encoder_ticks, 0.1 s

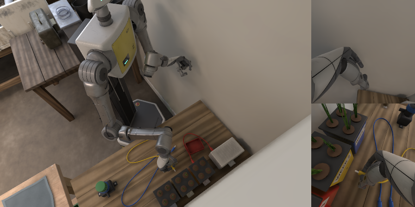R joints 3 21 -2 107 5 -103 144, 512 -444 883, 54 18 -82, -54 -67 -50, 0, tips 18 39 122, 19 63 123, 7 49 68, -11 47 60. L joints 12 1 -59 129 -58 -111 118, 464 55 1145, 77 -28 -57, -34 -94 0, 13, tips 16 -30 122, 18 -71 123, 7 -47 80, -11 -43 71. Torso joints 882. Base. Camera 580 -657 2023, -23 45 -86, 94 32 -9
2081,2283,2020,3262,2107,875,3684,0,18,39,122,19,63,123,7,49,68,-11,47,60,2184,2056,1378,3521,1388,781,3390,13,16,-30,122,18,-71,123,7,-47,80,-11,-43,71,882,0,0,2048

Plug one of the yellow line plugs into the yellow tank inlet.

2091,2287,2024,3246,2112,880,3680,0,21,66,108,25,37,106,7,48,68,-11,46,61,2184,2056,1378,3521,1388,781,3390,13,16,-30,122,18,-71,123,7,-47,80,-11,-43,71,882,0,0,2048
